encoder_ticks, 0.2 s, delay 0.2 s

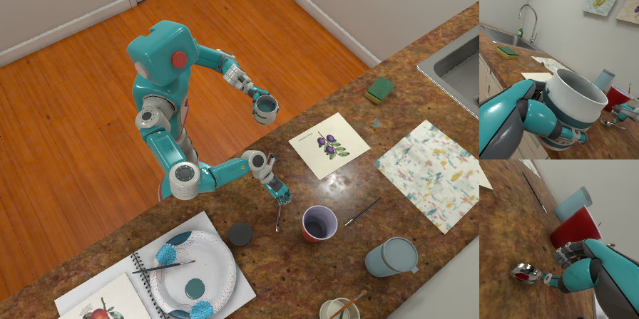R joints 107 56 -109 97 41 -69 85, 460 -267 43, 22 -16 -96, 82 -50 27, 22, tips 10 15 82, 14 47 83, 3 46 83, -8 45 80, -18 47 72. L joints 40 31 -39 134 16 -58 118, 368 -8 117, 32 -93 -19, -95 -32 0, 63, tips 9 8 81, 13 -69 82, 2 -67 84, -8 -68 81, -19 -69 67. Torso joints 327. Camera 391 -631 1028, -7 43 -90, 99 17 0
3264,2685,813,3147,2516,1258,3020,22,10,15,82,14,47,83,3,46,83,-8,45,80,-18,47,72,2500,2405,1607,3578,2226,1385,3387,63,9,8,81,13,-69,82,2,-67,84,-8,-68,81,-19,-69,67,327

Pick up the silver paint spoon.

3274,2778,819,3094,2651,1478,2720,16,10,17,81,14,44,82,3,44,83,-8,45,80,-18,46,72,2501,2405,1607,3577,2227,1384,3387,51,11,-38,77,14,-48,85,3,-48,83,-8,-55,83,-19,-69,67,327
